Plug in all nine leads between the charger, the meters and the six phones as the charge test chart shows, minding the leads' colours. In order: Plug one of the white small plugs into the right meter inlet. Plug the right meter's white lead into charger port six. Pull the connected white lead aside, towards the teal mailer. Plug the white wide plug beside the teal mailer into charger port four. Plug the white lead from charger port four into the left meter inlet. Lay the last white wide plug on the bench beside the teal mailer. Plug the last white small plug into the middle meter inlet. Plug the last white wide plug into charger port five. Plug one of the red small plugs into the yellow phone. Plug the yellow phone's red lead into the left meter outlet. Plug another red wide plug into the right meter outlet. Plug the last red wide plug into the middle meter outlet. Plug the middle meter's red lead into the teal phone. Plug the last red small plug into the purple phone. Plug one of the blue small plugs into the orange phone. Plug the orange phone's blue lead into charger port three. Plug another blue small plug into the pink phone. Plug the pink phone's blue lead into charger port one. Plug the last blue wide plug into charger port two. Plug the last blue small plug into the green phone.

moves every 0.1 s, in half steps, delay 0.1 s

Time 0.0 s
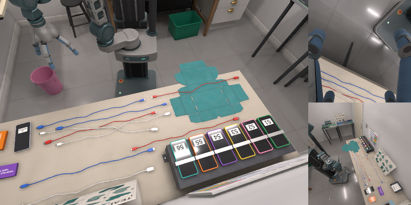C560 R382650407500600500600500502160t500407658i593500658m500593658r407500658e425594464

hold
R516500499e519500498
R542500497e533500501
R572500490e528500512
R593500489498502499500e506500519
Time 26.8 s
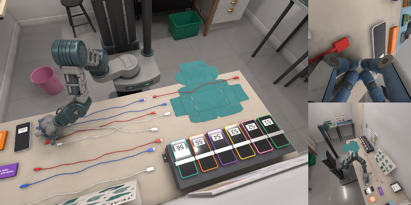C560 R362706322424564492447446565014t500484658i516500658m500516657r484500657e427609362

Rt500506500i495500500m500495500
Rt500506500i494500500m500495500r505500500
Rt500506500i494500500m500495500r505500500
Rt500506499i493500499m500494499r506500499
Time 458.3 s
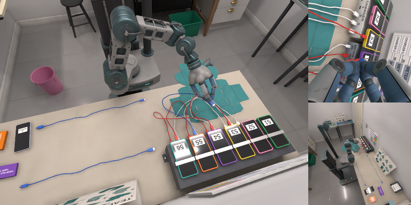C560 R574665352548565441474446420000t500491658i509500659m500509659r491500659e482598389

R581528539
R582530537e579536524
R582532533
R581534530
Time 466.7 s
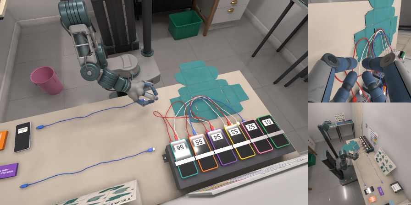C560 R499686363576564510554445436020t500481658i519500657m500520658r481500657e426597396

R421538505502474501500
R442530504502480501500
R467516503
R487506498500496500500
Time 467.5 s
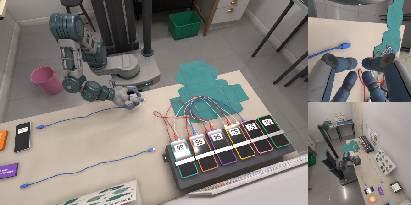C560 R483693364573564523565446447020t500481658i519500657m500520658r481500657e421601388

R500530527500504500500t500510495i485500492m500485492r514500493
R500544536500506500500t500504498i494500497m500493497r506500497
R502548537499506502500t500510495i485500492m500484492r515500492e499516511
R503544526499506502500t500509495i486500492m500485492r514500492e500520504
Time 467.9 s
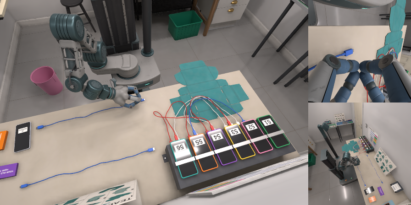C560 R483700370574564521563445445006t500487655i512500654m500512654r488500654e421603389

R504532515m500486492e502516496
R503522504t500494503i507500504m500506503r493500504
R502512501t500495503i505500503m500504502r495500503
Rt500496502r496500502
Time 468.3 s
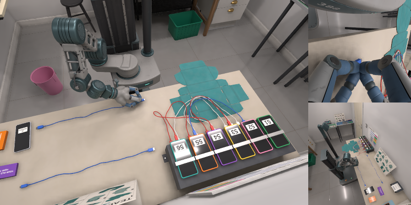C560 R484706372574564519562446443007t500487655i512500654m500512655r488500654e421605387

R500502500t500497502i504500502m500504502r496500502
Rt500504498i493500497m500493497r507500497
Rt500511494i484500491m500484491r517500491
Rt500514492i480500488m500480488r521500488
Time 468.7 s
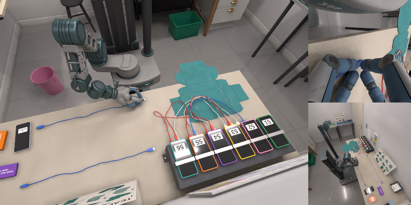C560 R484707372574564519562446444007t500486656i513500655m500512655r487500655e421606387

Rt500498501i502500501m500502501r498500501
Rt500496502i504500502m500503502r496500502
Rt500498504i503500504m500503504r497500504
Rt500500502
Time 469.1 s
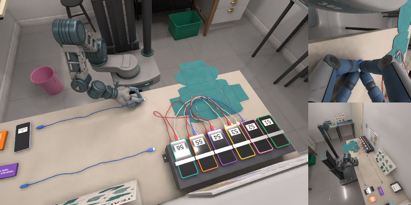C560 R484706372574564519562446444009t500486656i513500656m500513656r487500656e421606387

Rt500502502i499500502m500499502r501500502
Rt500505500i496500500m500496500r505500500
Rt500505500i495500500m500494500r506500500
Rt500506500i494500500m500494500r506500500
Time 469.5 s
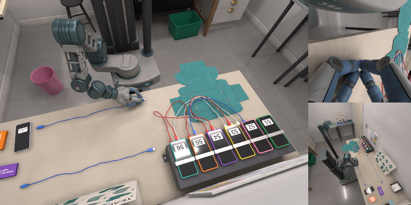C560 R484706372574564519562446444005t500488658i512500658m500512658r488500658e421606387

Rt500506499i494500499m500493499r506500499
Rt500509496i488500494m500488494r513500494
Rt500520488i471500481m500471481r529500481
Rt500524485i466500476m500466476r534500476
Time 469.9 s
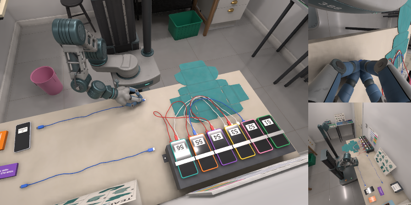C560 R484706372574564519562446444000t500491659i510500659m500510659r491500659e421605387

Rt500519488i472500482m500472481r529500481
Rt500520488i472500481m500471481r529500480
Rt500520487i471500480m500471480r530500479
Rt500521487i470500480m500470479r531500479
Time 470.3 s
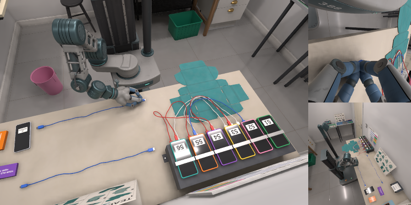C560 R484706372574564519562446444000t500491658i510500658m500509659r491500659e421605387

Ri469500479m500469479r532500478
Rt500522486i469500478m500468478r532500477
Ri468500477m500468477r533500476
Rt500523485i467500476m500467476r534500475
hold
Rt500524484i466500475m500466475r535500474
Rt500525484i465500474m500465474r536500473
Rt500525483i465500473m500464473r537500472
Ri464500472m500464472r537500471
Rt500526482m500463471r538500470
Rt500527482i463500471
Rt500527481i462500470m500462469r539500468
Rt500528480i461500468m500461468r540500467
Rm500460467r541500466
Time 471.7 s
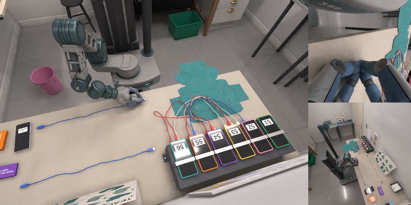C560 R484706372574564519562446444000t500491658i509500658m500509658r491500659e421605387

Rt500529480i460500467
Rt500529479i459500466m500459466r542500465
Rm500459465r543500464
Rt500530478i458500465m500458464r543500463
Ri458500464m500458463r544500462
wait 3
R500498500
R500492500
R500486500
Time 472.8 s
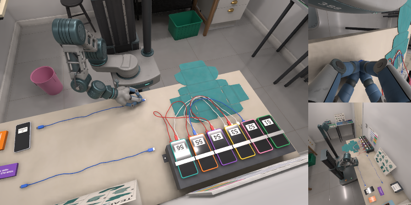C560 R484706372574565519562446444000t500491658i509500658m500509658r491500659e421605388

R497478496
R496472491
R491468487
R490470484
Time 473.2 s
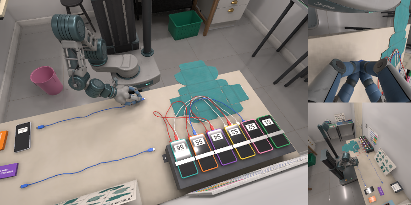C560 R483700371574565519562446444000t500491658i509500658m500509658r491500659e421603391

R492480489
R497492496
hold
hold
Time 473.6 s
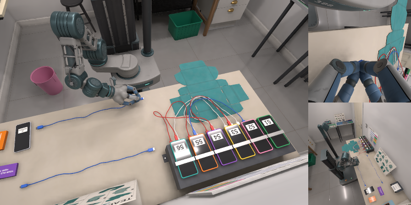C560 R482698370574565519562446444000t500491658i509500658m500509658r491500659e420602392

hold
R525494504
R553488506
R575484511500502500500
R581482512500504500500
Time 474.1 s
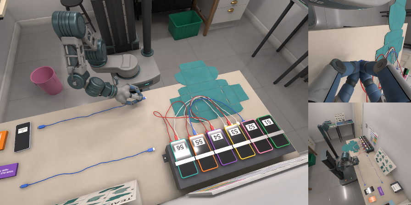C560 R489696370574565519562446443000t500491658i509500658m500509658r491500659e425600393

R585480514501506498500
R588480513501506498500
R590482512500506500500
R590482512500506500500
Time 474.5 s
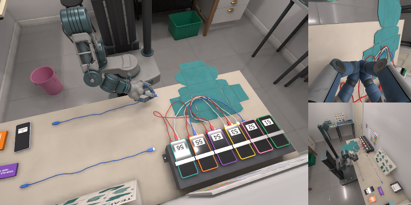C560 R507692373575564517560446441000t500491658i509500658m500509658r491500659e432598394

R590484512500506500500e533498506
R589486511498506499500e534502504
R589486509498508499500e536502500
R590486508499508497500e536502496
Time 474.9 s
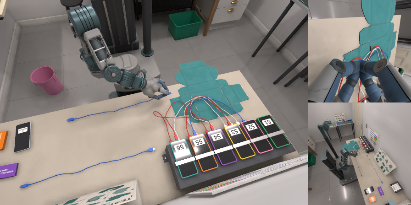C560 R526689375575565514558446439000t500491658i509500658m500509658r491500659e440598394

R590488508501508498500
R590490508500508500500
R591490506498510499500e546498481
R591488506498510499500e549498478
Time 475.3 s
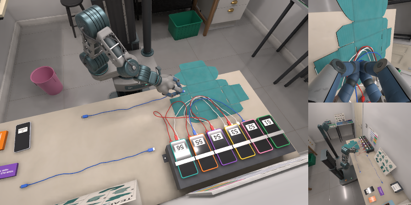C560 R545687377576564510554446436000t500491658i509500658m500509658r491500659e449598391

R592490504500510500500e554500478
R590490503500512500500e558504482
R591490501498512499500
R592492500498512499500
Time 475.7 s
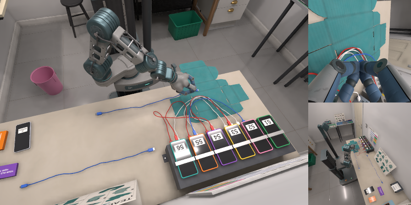C560 R564685378576564505550446432000t500491658i509500658m500509658r491500659e461599387

R592494500498514499500
R591494497500516500500
R590494494500516500500
R589494491498516499500
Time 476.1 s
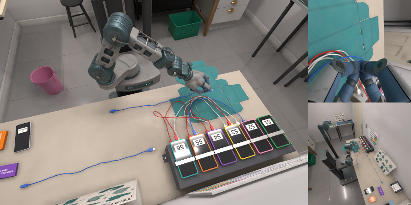C560 R583684378576565498543447427000t500492658i509500658m500509658r491500659e475603386

R590494490498520499500
R589494489498524499500
R585496487498528499500
R578496483498530499500
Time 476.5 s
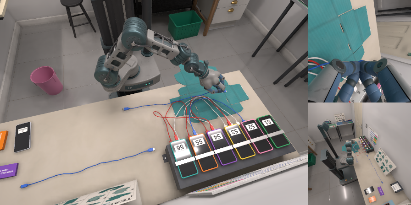C560 R602682376575565487532446422000t500492658i509500658m500509658r491500659e491608387

R565496482500530500500
R556498479500530500500e563536516
R547498479498532499500
R540498478498530499500
